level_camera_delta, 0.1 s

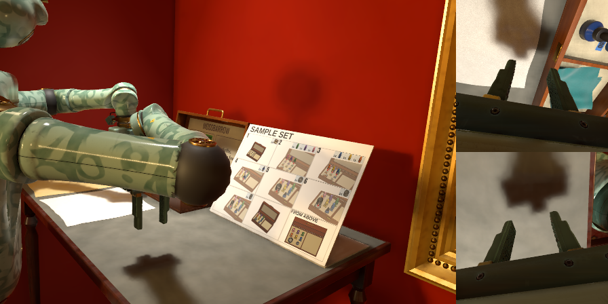R -153 310 763, 0 100 -1, -76 -1 -65, 50. L -298 277 1164, 9 99 7, 76 -11 64, 46. Base. Camera 1200, 1 19 98, 100 -5 0

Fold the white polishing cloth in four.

R472503541501500500500 L472510500498499502500 B500500500
